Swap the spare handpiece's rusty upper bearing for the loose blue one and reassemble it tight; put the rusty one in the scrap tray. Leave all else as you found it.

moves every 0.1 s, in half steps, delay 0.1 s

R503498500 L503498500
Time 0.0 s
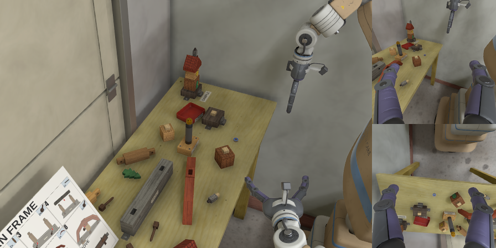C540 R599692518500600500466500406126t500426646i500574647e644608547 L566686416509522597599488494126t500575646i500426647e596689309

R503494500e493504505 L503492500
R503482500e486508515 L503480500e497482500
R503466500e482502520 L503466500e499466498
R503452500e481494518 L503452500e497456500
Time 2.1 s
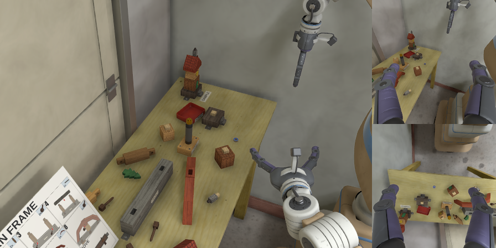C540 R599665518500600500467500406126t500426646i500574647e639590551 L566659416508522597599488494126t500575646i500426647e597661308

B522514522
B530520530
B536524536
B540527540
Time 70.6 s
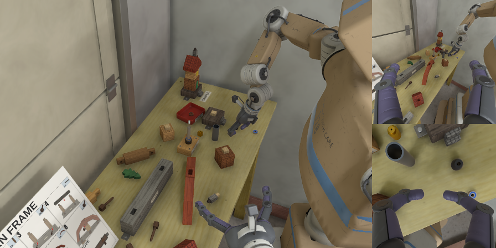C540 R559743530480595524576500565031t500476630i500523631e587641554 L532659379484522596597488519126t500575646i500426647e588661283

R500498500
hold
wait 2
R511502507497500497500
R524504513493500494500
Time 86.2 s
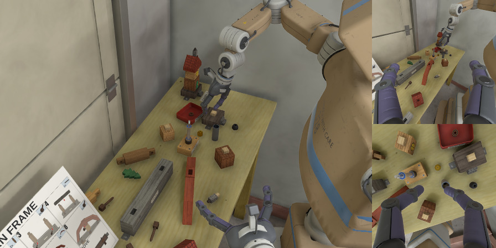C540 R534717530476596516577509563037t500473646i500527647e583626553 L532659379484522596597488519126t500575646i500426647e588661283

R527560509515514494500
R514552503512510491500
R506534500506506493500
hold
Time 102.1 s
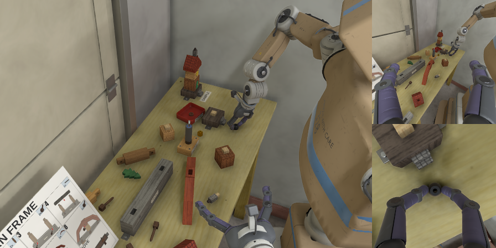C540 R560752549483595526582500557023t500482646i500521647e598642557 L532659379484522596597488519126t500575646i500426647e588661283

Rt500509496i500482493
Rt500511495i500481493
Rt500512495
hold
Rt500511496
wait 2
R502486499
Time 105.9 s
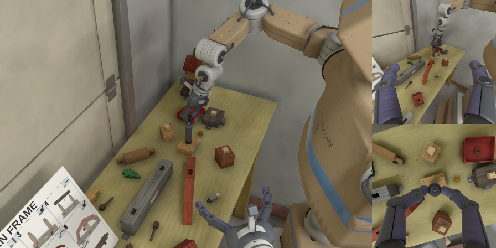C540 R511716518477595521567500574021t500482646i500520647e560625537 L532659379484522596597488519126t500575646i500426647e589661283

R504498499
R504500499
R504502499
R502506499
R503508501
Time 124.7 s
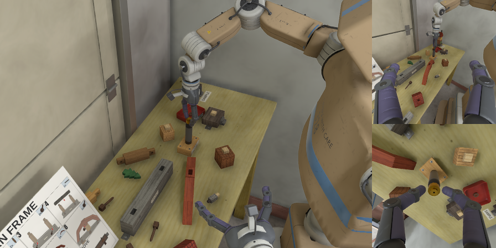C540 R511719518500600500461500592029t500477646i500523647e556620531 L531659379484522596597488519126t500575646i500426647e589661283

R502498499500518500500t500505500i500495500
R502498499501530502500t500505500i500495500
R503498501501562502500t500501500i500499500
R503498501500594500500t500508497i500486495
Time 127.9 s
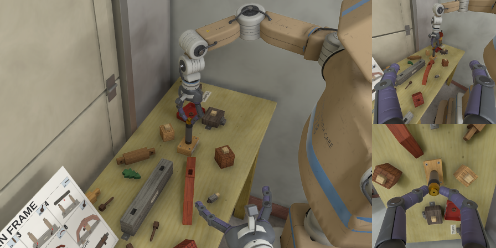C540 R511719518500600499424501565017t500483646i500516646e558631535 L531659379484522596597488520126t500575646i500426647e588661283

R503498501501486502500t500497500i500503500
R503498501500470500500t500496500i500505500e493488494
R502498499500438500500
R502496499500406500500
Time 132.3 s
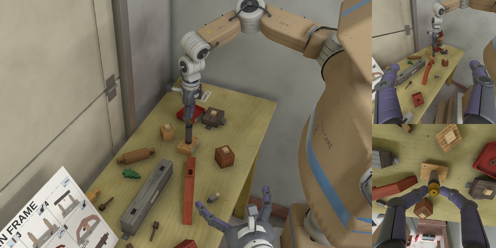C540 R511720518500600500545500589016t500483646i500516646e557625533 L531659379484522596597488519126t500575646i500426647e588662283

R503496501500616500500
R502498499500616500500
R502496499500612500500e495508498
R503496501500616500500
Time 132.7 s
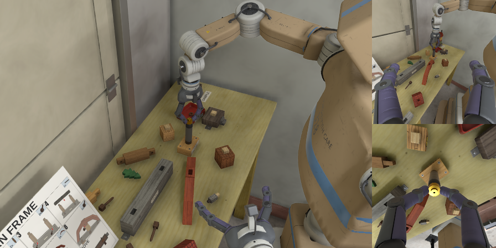C540 R511720518500600500593500536016t500484645i500517646e557628534 L532659379484522596597488519126t500575646i500426647e588662283

R502498499500614500500e494500496
R504496499500614500500
R504496499500616500500e495494498
R502498499500616500500
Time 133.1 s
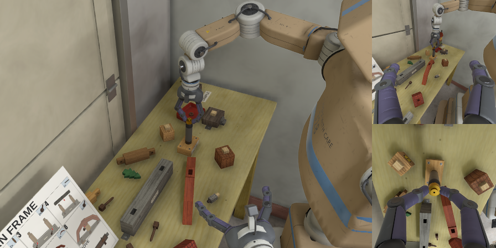C540 R511720519500600500584500445016t500484646i500516646e557628534 L531659379484522596597488519126t500575646i500426647e589661283

R502496499500612500500e494496496
R502496499500614500500
R502498499500614500500e498496494
R502498499500614500500
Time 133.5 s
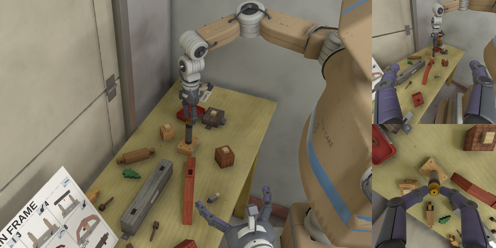C540 R511720519500600500526500403016t500484646i500516646e557628534 L532659379484522596597488519126t500575646i500426647e589661283

R502496499500614500500e497498497
R502496499500616500500
R502496499500616500500e497498497
R502498499500616500500
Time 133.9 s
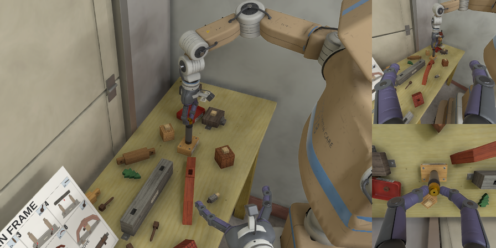C540 R511720518500600500438500421016t500484646i500516646e557628534 L532659379484522596597488519126t500575646i500426647e589661283

R502496499500616500500e497498497
R503496501500612500500
R503498501500612500500e496500500
R503498501500616500500
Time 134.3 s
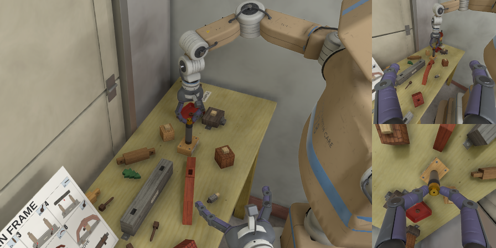C540 R511720518500600500402500482016t500484646i500516646e557628534 L531659379484522596597488519126t500575646i500426647e589661283

R502496499500614500500
R503496501500604500500
R503498501501586502500t500518492i500475488e498508501
R503498501501548502500t500506498i500491497
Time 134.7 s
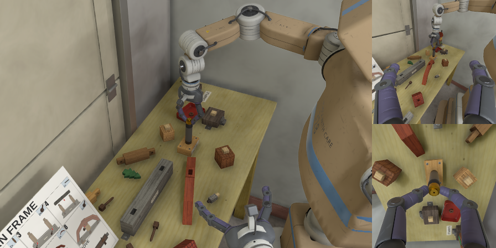C540 R511720518500600500421500562016t500483646i500516646e558631535 L531659379484522596597488519126t500575646i500426647e589661283

R503496501500512500500t500499500i500501500
R503498501500486500500t500497500i500503500
R503498501500470500500t500496500i500504500
R503498501500436500500
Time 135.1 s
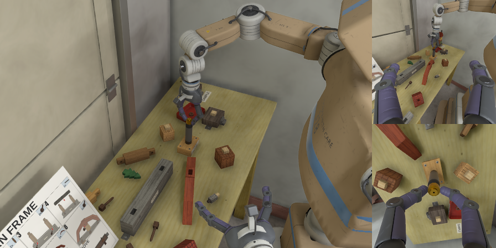C540 R511720518500600500419500559023t500480646i500519646e558630535 L531659379484522596597488519126t500575646i500426647e589661283

R502498499500404500500
R504498499500390500500t500499500i500502500
R504498500500388500500t500499500e493482494
R503496501500384500500t500499500
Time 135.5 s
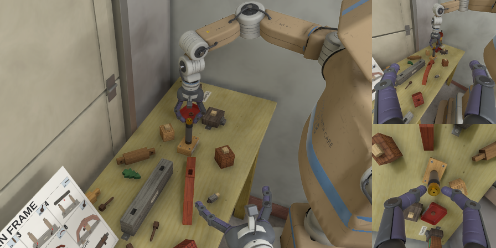C540 R511720518500600500401500488028t500478646i500522646e557628534 L531659379484522596597488519126t500575646i500426647e589661283

R503496501500386500500t500499500
R502498499500388500500
R502498499500386500500e491480488
R504498499500386500500
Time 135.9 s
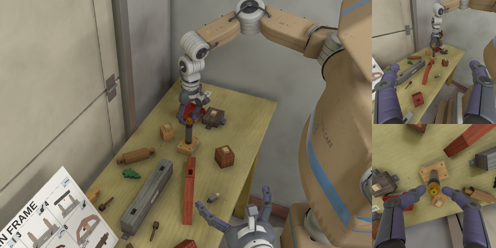C540 R511720518500600500442500418029t500477646i500522646e556624532 L531659379484522596597488519126t500575646i500426647e589661283

R503496501500386500500e496492495
R503498501500386500500e497506497
R503498501500384500500
R503496501500386500500e496500495
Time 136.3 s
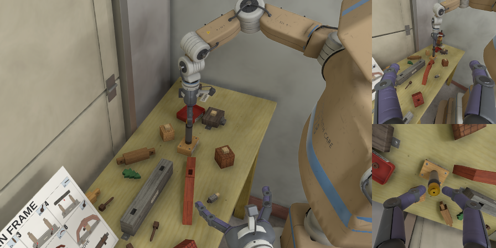C540 R511720518501600500521500402029t500477646i500522646e556623532 L531659379484522596597488519126t500575646i500426647e589661283

R502496499500384500500e496502495
R502498499500386500500
R503498501500384500500e498506501
R503496501500386500500
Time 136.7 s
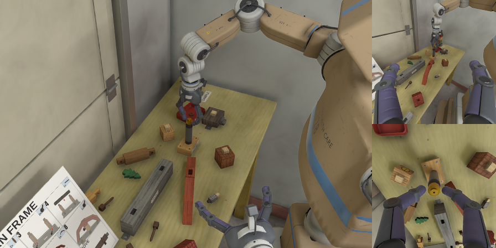C540 R511720518501600500587500450029t500477646i500522646e556623532 L531659379484522596597488519126t500575646i500426647e589661283

R504498500500386500500e500500500
R504498499500386500500 Le496500500
R503498501500384500500e497500499
R500496500500384500500e498506501
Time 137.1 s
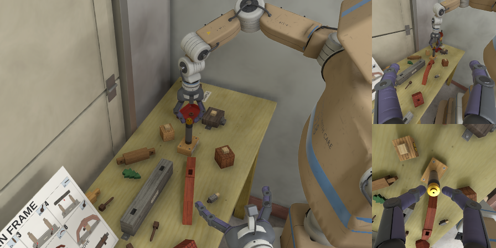C540 R511720518500600501595500531029t500477646i500522646e556622532 L531659379484522596597488519126t500575646i500426647e589661283

R504500500500388500500
R503498501500386500500e501502502
R502496499498384501500
R504498500500386500500e501506502
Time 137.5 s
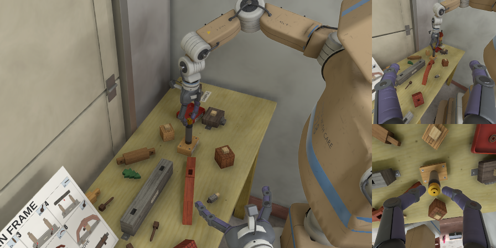C540 R511720518500600500542500591029t500477646i500522646e556623532 L531659379484522596597488520126t500575646i500426647e588661283

R503496501500388500500
R503498501500396500500
R502496499500414500500
R502498499500448500500
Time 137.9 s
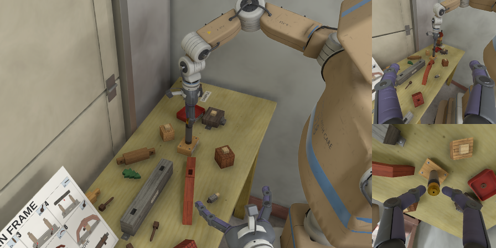C540 R511720518500600500470500595029t500477646i500522646e556621532 L531659379484522596597488519126t500575646i500426647e588661283

R503498501
hold
hold
R503498501500504500500t500505500i500496500
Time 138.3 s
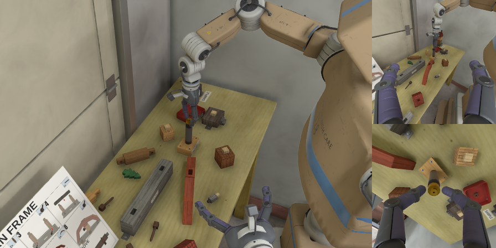C540 R511720518500600500461500592029t500477646i500522646e556621531 L531659379484522596597488519126t500575646i500426647e588661283

R503498501500508500500
R502498499500518500500t500505500i500496500
R503498501500530500500i500496500
R503498501500562500500t500500499i500496500
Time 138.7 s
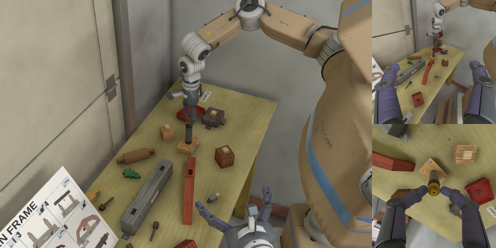C540 R511720518500600500473500596021t500481646i500519647e556622532 L532659379484522596597488519126t500575646i500426647e588661283

R503498501501596502500t500505498i500494498
R502498499501610502500t500515494i500482492
R504498499500610500500t500523490i500471485
R503496501500592500500t500524489i500468483
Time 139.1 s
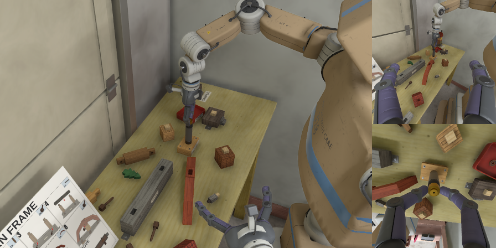C540 R511720518500600500546500589017t500483645i500517646e557625533 L531659379484522596597488519126t500575646i500426647e588661283

R503496501500570500500
R504496500500560500500
R504496500500556500500
R504496500500556500500
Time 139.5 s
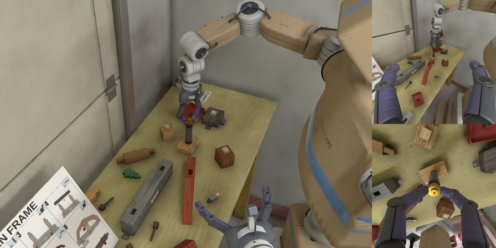C540 R511720519500600500578500563017t500483645i500517646e557627534 L531659379484522596597488520126t500575646i500426647e588661283

R504498499500482500500
hold
hold
hold
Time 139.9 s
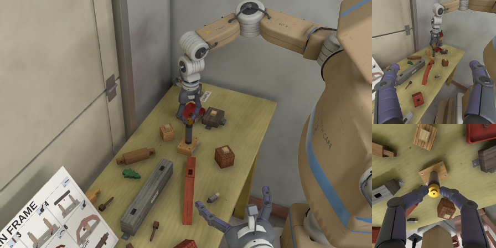C540 R510720519500600501577500564016t500483645i500516646e557628534 L531659379484522596597488519126t500575646i500426647e588661283

hold
R507496495500506500500t500526487i500464479
R508496493500514500500t500529484i500460475
R508498493500516500500t500530483i500460474
R508496493498516501500
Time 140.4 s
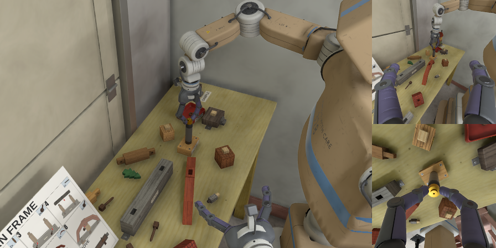C540 R510720519500600501581500559016t500484645i500516646e557628534 L531659379484522596597488520126t500575646i500426647e588661283

R508496493497518499500i500459474
R508496493499518498500
hold
R506496493500504500500
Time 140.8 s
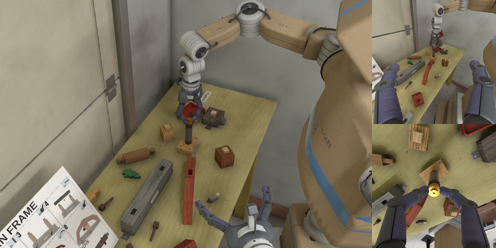C540 R511720519500600501588500548016t500484645i500516646e557628534 L531659379484522596597488520126t500575646i500426647e589661283

hold
hold
R505496496499506498500
R503496497499514498500
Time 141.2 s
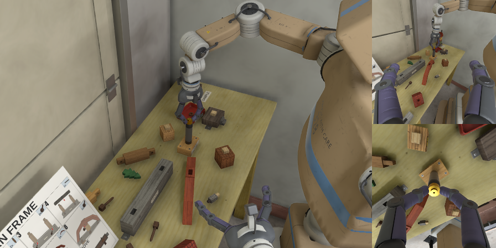C540 R511720519500600501588500547016t500484645i500516646e557628534 L531659379484522596597488519126t500575646i500426647e589661283

R503496497498518501500
R503496497498518501500
hold
R504496499500504500500
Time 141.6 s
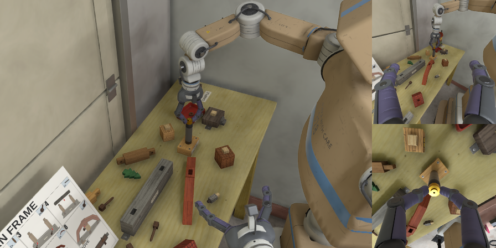C540 R511720518500600500593500537016t500484645i500516646e558629534 L532659379484522596597488519126t500575646i500426647e589661283

hold
hold
hold
R504496499500498500500t500523489i500467482
Rt500508497i500488496
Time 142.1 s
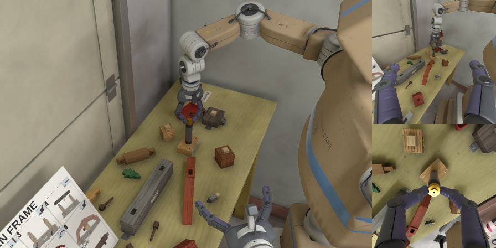C540 R511720518500600501593500536016t500484645i500516646e557629534 L531659379484522596597488520126t500575646i500426647e588661283

Rt500499500i500501500
Rt500497500i500503500
R502498499t500496500i500504500
hold
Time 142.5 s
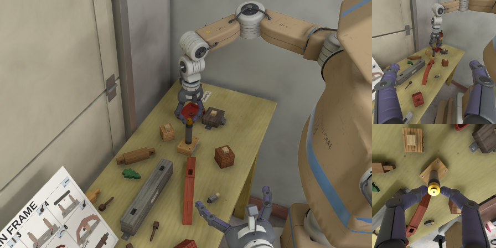C540 R511720518500600501593500537022t500480646i500519646e557629534 L532659379484522596597488519126t500575646i500426647e588661283

Ri500503500
Rt500498500
R503496501t500494500i500506500
R503488501500504500500t500482500i500518500
R502476499500508500500t500480500i500520500e497480497
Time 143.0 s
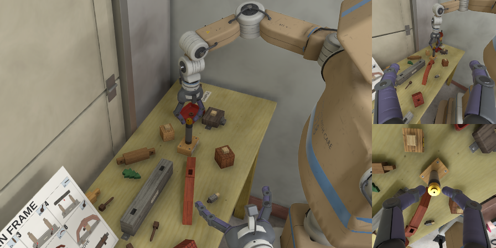C540 R511719518500600501594500535039t500471646i500527646e557629534 L531659379484522596597488519126t500575646i500426647e588661283

R504458499500516500500e502460499
R508444499501522502500i500508500e508454504
R526442495501524508500e529460526
R543450489502522516500e544464539
